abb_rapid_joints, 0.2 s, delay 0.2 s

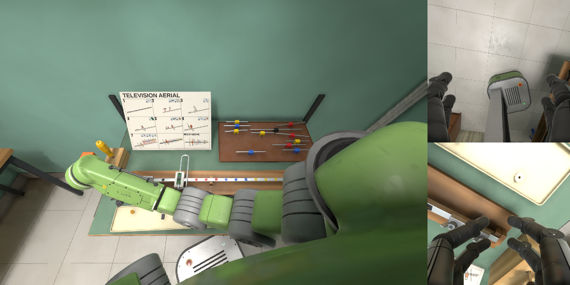R joints -50 25 23 62 122 132 80, 461 190 92, 17 -4 -98, -14 99 -7, 24, tips 18 -20 146, 18 20 146, -18 20 147, -18 -20 147. L joints 100 -33 81 68 68 -157 131, 19 541 134, 0 0 -100, 96 -28 0, 126, tips 18 74 147, 18 -74 147, -18 -74 147, -18 74 147. Torso joints 784. Base. Head -25 55. Camera 97 -28 760, 52 -24 -82, -42 -91 0
T_ROB_R: MoveAbsJ [-49.7,25.3,22.5,61.9,122.1,132.3,80.0], vmax, fine, tool0;
T_ROB_R: g_MoveTo 24.4;
T_ROB_R: Set_thumb [18.4,-20.2,146.5];
T_ROB_R: Set_index [18.4,20.2,146.4];
T_ROB_R: Set_middle [-18.4,20.0,146.7];
T_ROB_R: Set_ring [-18.4,-20.3,146.6];
T_ROB_L: MoveAbsJ [100.3,-33.3,81.3,68.2,67.7,-156.7,131.0], vmax, fine, tool0;
T_ROB_L: g_MoveTo 126.1;
T_ROB_L: Set_thumb [18.4,74.0,146.6];
T_ROB_L: Set_index [18.4,-74.1,146.5];
T_ROB_L: Set_middle [-18.4,-74.1,146.5];
T_ROB_L: Set_ring [-18.4,74.1,146.5];
Set_torso [783.9];
Set_base [0.0,0.0,0.0];
Set_head [-25.0,55.1];

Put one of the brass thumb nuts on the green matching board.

T_ROB_R: MoveAbsJ [-60.1,20.6,16.9,69.1,116.5,125.8,115.4], vmax, fine, tool0;
T_ROB_R: g_MoveTo 24.6;
T_ROB_R: Set_index [18.4,20.3,146.3];
T_ROB_R: Set_middle [-18.4,19.8,146.0];
T_ROB_R: Set_ring [-18.4,-20.7,145.9];
T_ROB_L: MoveAbsJ [100.2,-33.4,81.4,68.3,67.6,-156.7,131.1], vmax, fine, tool0;
